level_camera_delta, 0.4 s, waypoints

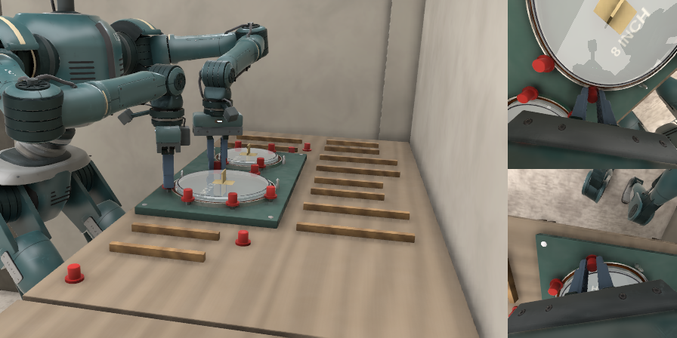R -169 331 1069, 1 100 1, -19 -1 98, 16. L -76 331 1207, 0 100 0, -98 0 -19, 17. Base. Camera 372, 1 27 96, 100 -3 0

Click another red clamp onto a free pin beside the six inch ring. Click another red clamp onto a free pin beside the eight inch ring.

R499498499500500500515 L500497501500500500515 B500500500
